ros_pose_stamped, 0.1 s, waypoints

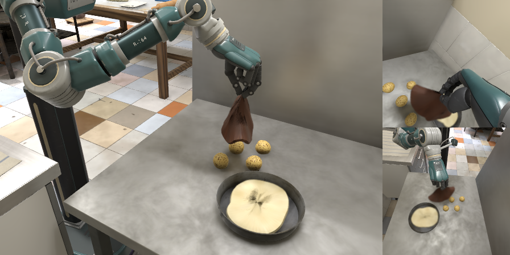R 641 -135 244, 6 6 -100, 99 15 7, 0, tips 17 39 123, 24 53 125, 7 52 126, -10 43 56, -22 42 51. Camera 757 -825 573, -28 80 -53, 94 34 0
pose: {position: {x: 0.6413, y: -0.1352, z: 0.2441}, orientation: {x: 0.649, y: 0.760, z: 0.042, w: 0.005}}
gripper: {position: 0.0000}
thumb: {thumb_x: 0.0173, thumb_y: 0.0386, thumb_z: 0.1231}
index: {index_x: 0.0238, index_y: 0.0531, index_z: 0.1252}
middle: {middle_x: 0.0066, middle_y: 0.0516, middle_z: 0.1255}
ring: {ring_x: -0.0104, ring_y: 0.0429, ring_z: 0.0558}
little: {little_x: -0.0218, little_y: 0.0416, little_z: 0.0510}

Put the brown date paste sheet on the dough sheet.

pose: {position: {x: 0.6994, y: -0.2219, z: 0.2335}, orientation: {x: 0.692, y: 0.720, z: 0.054, w: 0.016}}
thumb: {thumb_x: 0.0209, thumb_y: 0.0762, thumb_z: 0.1017}
index: {index_x: 0.0183, index_y: 0.0320, index_z: 0.1142}
middle: {middle_x: 0.0037, middle_y: 0.0313, middle_z: 0.1126}
ring: {ring_x: -0.0105, ring_y: 0.0426, ring_z: 0.0559}
little: {little_x: -0.0211, little_y: 0.0408, little_z: 0.0516}
